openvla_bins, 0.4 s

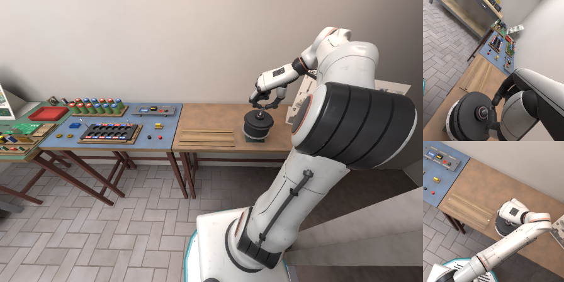R 234 -152 653, 1 55 83, -99 -11 8, 4, tips 25 48 155, 25 82 157, 9 64 89, -15 60 80, -31 59 72. Base. Head -9 49. Camera 1416, 0 -66 -75

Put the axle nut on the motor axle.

128 130 129 128 128 128 0 128 128 128 128 128 128 128 128 128 128 128 128 128 128 128 128 128 128 128 128
